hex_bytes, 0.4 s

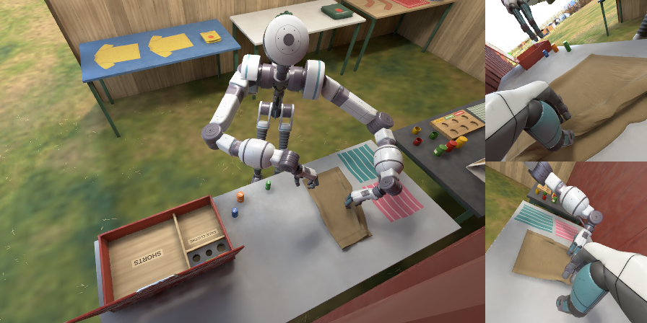R 341 1170 766, -1 100 0, 100 1 -3, 40, tips 21 28 153, 30 88 155, 6 88 155. L 661 1335 732, 0 100 0, 100 0 7, 24, tips 21 -37 153, 30 -80 154, 6 -83 154. Base. Camera 1369, 0 78 62, 100 0 0

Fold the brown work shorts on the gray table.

800800800800800800AA3800800800800800800800800800800800800800800800D7480180F81180080481180082D812800800800
